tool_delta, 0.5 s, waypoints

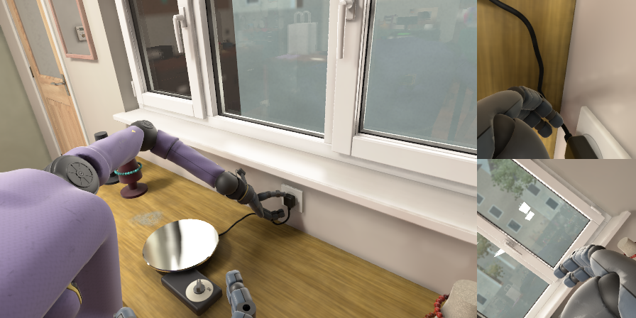R -72 243 200, -29 -9 95, 96 4 29, 83, tips 17 -11 104, 26 92 107, 7 92 107. L 92 583 849, 100 7 7, 7 -100 -1, 57, tips 16 -3 105, 26 -76 107, 7 -76 107. Camera 697, -4 43 90, 100 8 0

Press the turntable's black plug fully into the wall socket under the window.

R500500500500500500500 L467520443506500494500t500500500i500499500m500500500
